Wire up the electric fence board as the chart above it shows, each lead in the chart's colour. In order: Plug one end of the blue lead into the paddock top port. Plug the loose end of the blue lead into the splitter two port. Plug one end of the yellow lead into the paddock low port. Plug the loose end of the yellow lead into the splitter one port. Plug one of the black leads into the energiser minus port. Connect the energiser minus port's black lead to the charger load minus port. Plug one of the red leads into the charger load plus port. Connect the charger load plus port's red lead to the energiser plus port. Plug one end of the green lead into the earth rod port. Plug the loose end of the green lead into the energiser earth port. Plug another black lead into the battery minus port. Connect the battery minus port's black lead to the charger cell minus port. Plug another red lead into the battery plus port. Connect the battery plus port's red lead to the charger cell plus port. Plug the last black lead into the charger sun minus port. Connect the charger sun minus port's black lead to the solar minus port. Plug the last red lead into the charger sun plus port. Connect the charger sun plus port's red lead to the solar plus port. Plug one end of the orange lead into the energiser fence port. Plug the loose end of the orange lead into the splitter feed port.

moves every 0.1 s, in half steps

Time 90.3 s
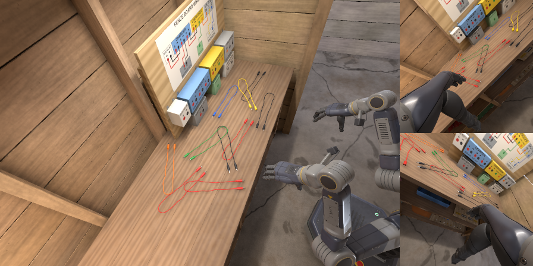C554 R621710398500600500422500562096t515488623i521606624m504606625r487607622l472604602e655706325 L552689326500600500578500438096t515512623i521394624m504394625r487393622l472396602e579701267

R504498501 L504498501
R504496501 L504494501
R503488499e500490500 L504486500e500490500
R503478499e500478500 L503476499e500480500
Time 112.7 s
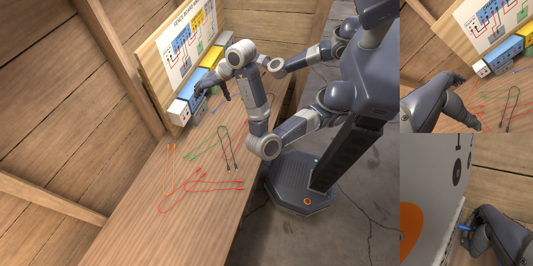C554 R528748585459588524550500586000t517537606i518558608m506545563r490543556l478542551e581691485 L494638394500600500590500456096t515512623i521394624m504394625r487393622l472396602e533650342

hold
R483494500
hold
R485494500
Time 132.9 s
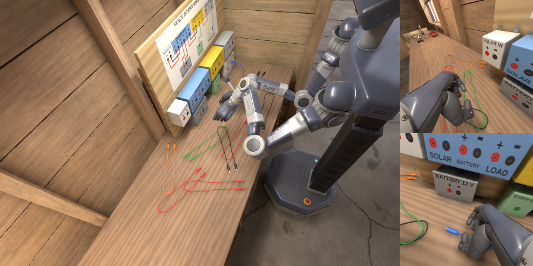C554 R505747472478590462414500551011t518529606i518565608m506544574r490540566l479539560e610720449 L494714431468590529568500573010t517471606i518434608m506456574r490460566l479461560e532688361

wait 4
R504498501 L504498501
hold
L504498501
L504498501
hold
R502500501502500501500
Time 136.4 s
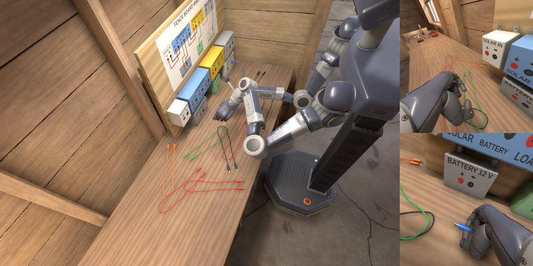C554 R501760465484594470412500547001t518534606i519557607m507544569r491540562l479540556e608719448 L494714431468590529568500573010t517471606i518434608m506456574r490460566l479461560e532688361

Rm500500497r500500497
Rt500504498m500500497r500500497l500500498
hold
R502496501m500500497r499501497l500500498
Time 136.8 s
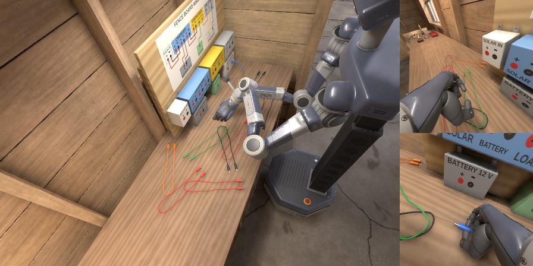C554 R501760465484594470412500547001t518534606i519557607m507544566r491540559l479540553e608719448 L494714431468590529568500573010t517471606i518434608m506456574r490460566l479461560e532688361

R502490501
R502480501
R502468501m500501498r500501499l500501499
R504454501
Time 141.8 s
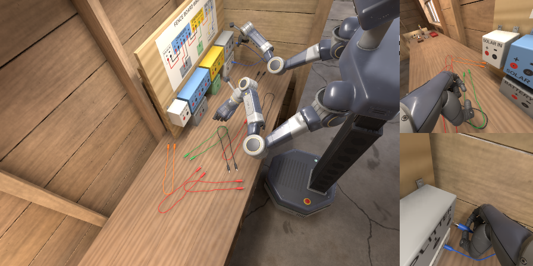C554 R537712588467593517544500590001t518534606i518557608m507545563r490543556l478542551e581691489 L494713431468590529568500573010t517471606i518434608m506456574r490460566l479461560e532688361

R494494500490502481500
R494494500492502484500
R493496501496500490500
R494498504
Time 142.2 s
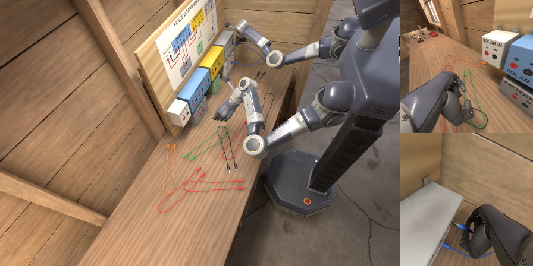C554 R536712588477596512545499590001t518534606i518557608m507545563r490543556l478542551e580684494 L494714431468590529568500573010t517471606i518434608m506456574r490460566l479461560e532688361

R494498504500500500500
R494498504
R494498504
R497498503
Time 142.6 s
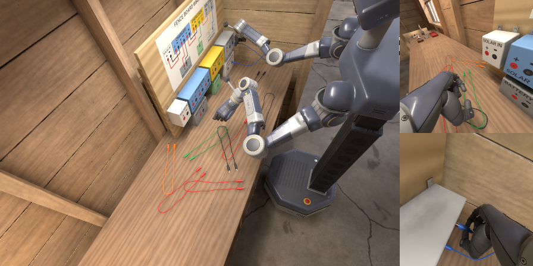C554 R534712589476596512545500589001t518534606i518557608m507545563r490543556l478542551e580682496 L494713431468590529568500573010t517471606i518434608m506456574r490460566l479461560e532688361

R497498501
Rt500506498i501494497
Rt501507497i502493496
Rt501508496i502492495
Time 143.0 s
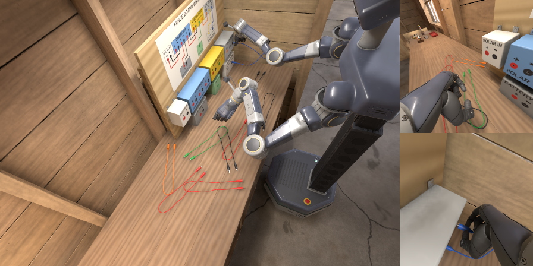C554 R534712590476596512545500589001t517535606i519557608m507545563r490543556l478542551e580682497 L494713431468590529568500573010t517471606i518434608m506456574r490460566l479461560e532688361

Rt502509496i502491495
Rt501510495i501490494
R496498499t503518490i503483489m500500501r500500501l501500501
R492498499t504527481i505476480
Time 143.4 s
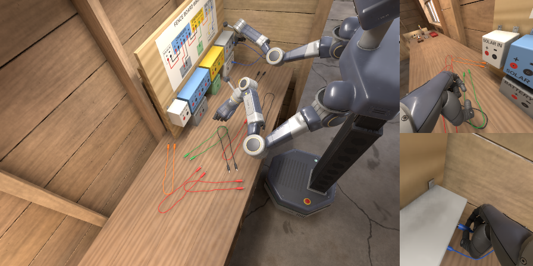C554 R533712590476596512545500589000t517536606i519557608m507545563r490543556l478542551e580682497 L494713431468590529568500573010t517471606i518434608m506456574r490460566l479461560e532688361

R487498501t505526482i506476481
R485498500t505528479i507474478r499500500
R481496499t505527480m500500499
R478494500r500500499l500500499
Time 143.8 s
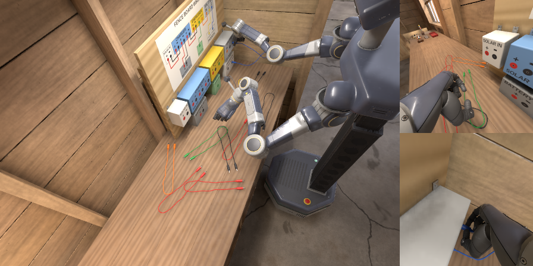C554 R531712590477596512545500589000t517537605i518558608m507545563r490543557l479542552e580680499 L495713431468590529568501573010t517471606i518434608m506456574r490460566l479461560e532688361

R479494498r500500499
R482494497
hold
hold
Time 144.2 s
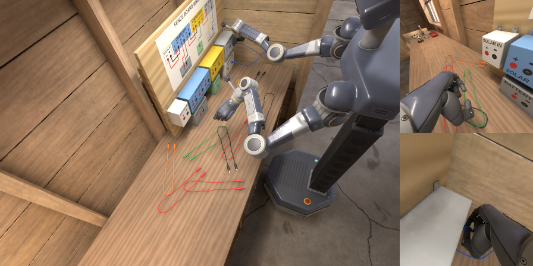C554 R531712590477596512546500589000t516538605i518558608m507545563r490543556l478542551e580678500 L495713431468590529568501573010t517471606i518434608m506456574r490460566l479461560e532688361

R488496497
R498498499
R504498500
R510498497
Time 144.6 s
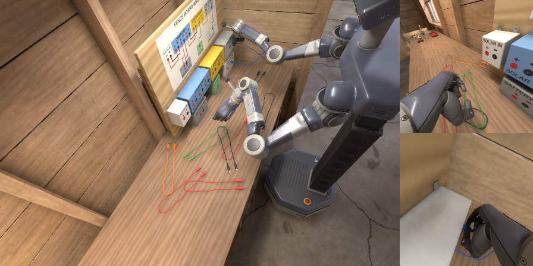C554 R531712590476596513545500589000t516538605i518558608m507545563r490543556l478542551e580680499 L494714431468590529568500573010t517471606i518434608m506456574r490460566l479461560e532688361

R510498497
hold
Rt504523483i506475481m500501499
Rt503519486i505478485m500501498r500501498l500501499
Rt502516490i504482489
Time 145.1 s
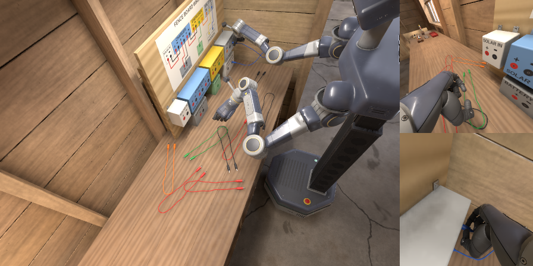C554 R532712590476596512544500590000t517537606i518557608m507546562r490543555l478542550e580681498 L494714431468590529568500573010t517471606i518434608m506456574r490460566l479461560e532688361

Rt501509495i502490495r500500499
Rt500501500i500499500m500499501r500499501l500499501
Rt500499500i500501500
Rt500498499i500503499
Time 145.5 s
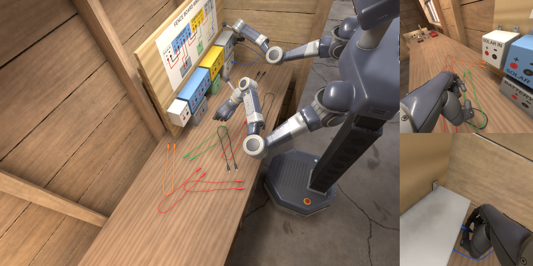C554 R532712590476596512545500590002t517535607i518559609m507545562r490543555l478542550e580681498 L494714431468590529568500573010t517471606i518434608m506456574r490460566l479461560e532688361

Rt500497499i500504499
Rt500494500i499506499m500499503r500499502l501499502
Ri499505500m500498507r500499503
Rm500498507r500498507l501498505
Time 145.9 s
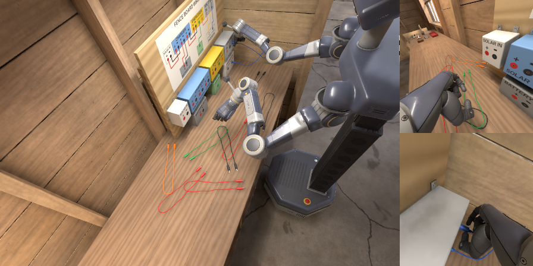C554 R532712590476596512545500589010t517529606i518564607m507543565r490542557l478541552e580681498 L494713431468590529568500573010t517471606i518434608m506456574r490460566l479461560e532688361

Rm500499507r500499506l500499503
Rm500501506
R503494497t500501500r500500502l500500502
R503486497r500500502
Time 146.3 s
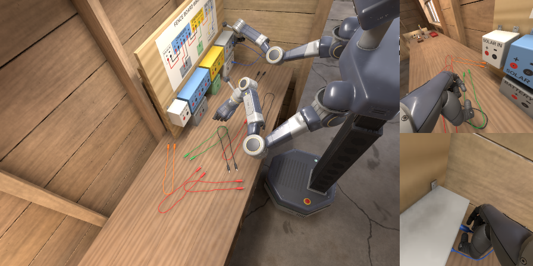C554 R532712590476596512545500589011t517528606i517565608m507543573r490541563l478540556e580681498 L494714431468590529568500573010t517471606i518434608m506456574r490460566l479461560e532688361

R506478496500498500500r500500502
R514470493r500500502l501500502e493490491
R523468481499492502500
R533470461501484503500
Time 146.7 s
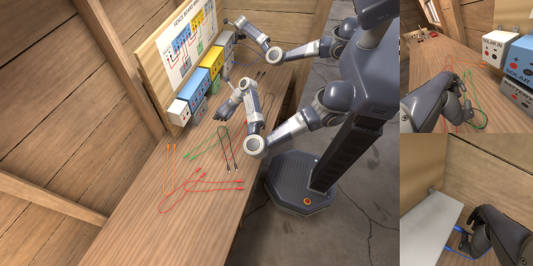C554 R535706589475596511542500591010t517529606i517565608m507544574r490540566l479540558e579680495 L494713431468590529568500573010t517471606i518434608m506456574r490460566l479461560e532688361

R540482438501470503500l500500501
R539496414500456504500
R537506403501448507500
R537510403501446507500
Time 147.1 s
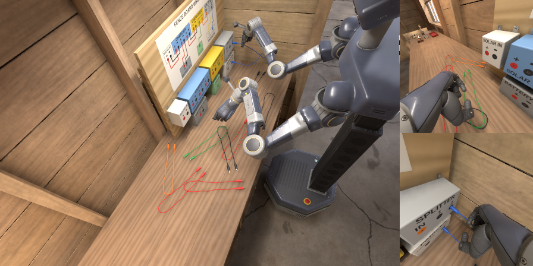C554 R542705571469595504514500599010t517529606i517565608m507544574r490540566l479540559e580693478 L494714431468590529568500573010t517471606i518434608m506456574r490460566l479461560e532688361

R534512404500446506500
R532514405500444506500
R532514405498444506500e525536458
R533514403495444507500e525530465
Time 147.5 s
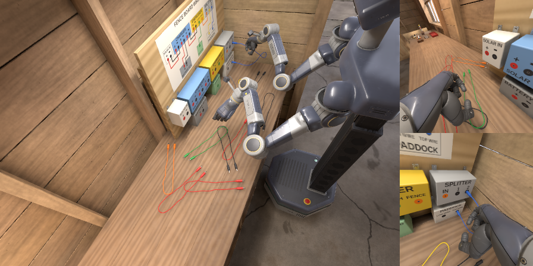C554 R549708550466594491473499596010t517529606i517565608m507544574r490540566l479540559e586703466 L494714431468590529568500573010t517471606i518434608m506456574r490460566l479461560e532688361

R526518403495444507500e528530473
R521524405495444507500e531532478
R513534408494444504500e532532480
R506542410494444504500e533530481
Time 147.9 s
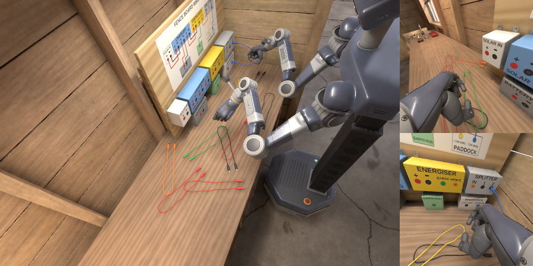C554 R554713529469592475436499577010t517529606i517565608m507544574r490540566l479540559e593710460 L494714431468590529568500573010t517471606i518434608m506456574r490460566l479461560e532688361

R499548411491444505500
R494554413492446503500
R489558414492446503500
R489558414490444503500
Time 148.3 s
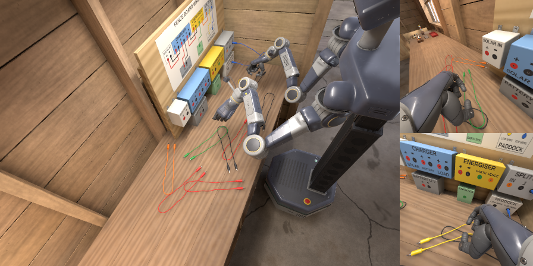C554 R553724509480590460411500545010t517529606i517565608m507544574r490540566l479540559e603717456 L494713431468590529568500573010t517471606i518434608m506456574r490460566l479461560e532688361

R489558414490444503500e529516488
R489558414491446501500
R489558420493450501500
R493558432496458500500
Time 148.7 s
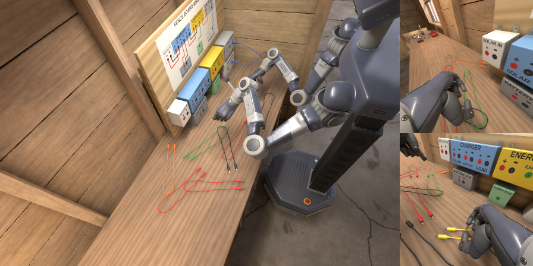C554 R551737490497587450400500506010t517529606i517565608m507544574r490540566l479540559e610721453 L494713431468590529568500573010t517471606i518434608m506456574r490460566l479461560e532688361

R495554453496470500500
R498544478497484501500
R501530496
R504514501500500500500
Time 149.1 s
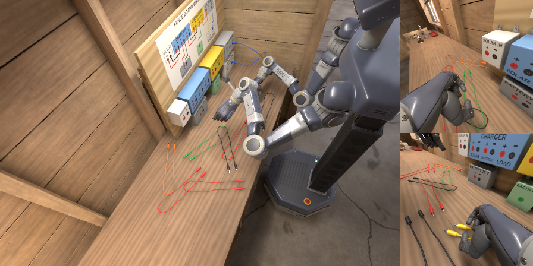C554 R550747484505586449400500491010t517529606i517565608m507544574r490540566l479540559e614723454 L494714431468590529568500573010t517471606i518434608m506456574r490460566l479461560e532688361

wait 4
R502500501
hold
hold
R502498501
hold
hold
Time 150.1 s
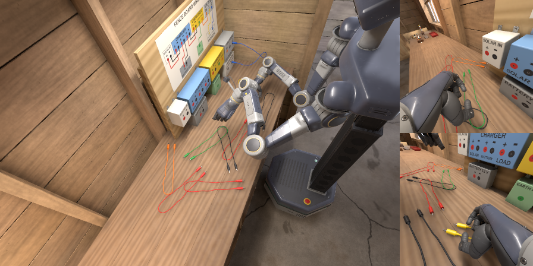C554 R550747484505586449400500491010t517529606i517565608m507544574r490540566l479540559e614723454 L494714431468590529568500573010t517471606i518434608m506456574r490460566l479461560e532688361

R504516480500496500500e508502490
R505530461500492500500
R506532457500492500500
R505526465499494502500
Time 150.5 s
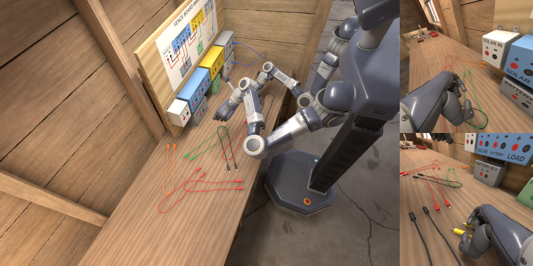C554 R551753477507586449401500486010t517529606i517565608m507544574r490540566l479540559e618725451 L494714431468590529568500573010t517471606i518434608m506456574r490460566l479461560e532688361

R504522480499496502500
R504520495
R508516501
R514510502
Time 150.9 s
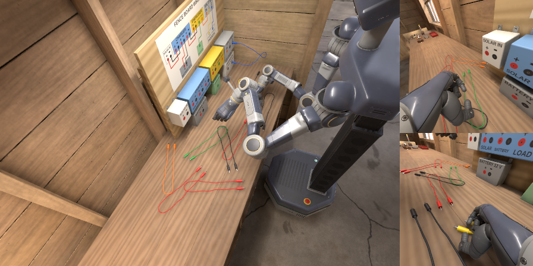C554 R552757476507586449401500485010t517529606i518565607m507544574r490540566l479540559e622726451 L494713431468590529568500573010t517471606i518434608m506456574r490460566l479461560e532688361

R518506503
R520506504i500500501
R519508501
R517512500
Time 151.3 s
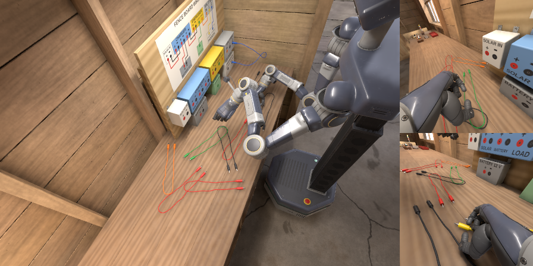C554 R555757476506586449401498485010t517529606i518565607m507544574r490540566l479540559e625727452 L494713431468590529568500573010t517471606i518434608m506456574r490460566l479461560e532688361

R514514502
R513518501i499499501
hold
R507516499
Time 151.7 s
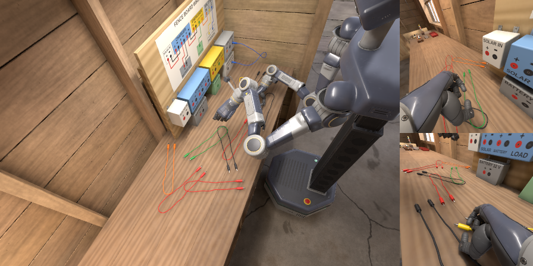C554 R556757477505586449401497485009t517529606i518564607m507544574r490540566l479540559e627728452 L494713431468590529568500573010t517471606i518434608m506456574r490460566l479461560e532688361

hold
hold
Ri498502502
R505510498i498502503
R507504499
